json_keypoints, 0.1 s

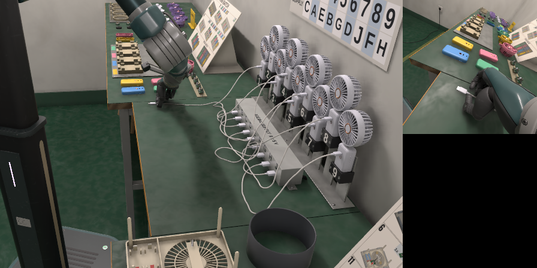R 352 -265 795, -9 23 -97, 94 35 0, 6, tips 17 32 106, 18 61 107, 6 44 75, -10 40 66, -21 39 59. Base. Camera -937 -695 1470, 85 17 -51, 22 -97 4
{"arm": {"points": [362.4, -293.3, 911.5, 339.7, -270.0, 795.3, 363.9, -260.9, 795.2], "thumb": [17.5, 31.7, 105.8], "index": [18.1, 61.4, 107.5], "middle": [6.5, 43.5, 74.6], "ring": [-9.5, 40.3, 65.6], "little": [-21.2, 39.4, 59.3]}, "base": [0.0, 0.0, 0.000]}

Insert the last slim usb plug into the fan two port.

{"arm": {"points": [360.4, -293.2, 911.0, 337.3, -269.9, 794.8, 361.9, -260.7, 794.7], "thumb": [17.2, 32.0, 106.7], "index": [17.9, 61.8, 107.7], "middle": [6.4, 43.5, 74.7], "ring": [-9.6, 40.8, 65.4], "little": [-21.0, 39.4, 59.4]}}
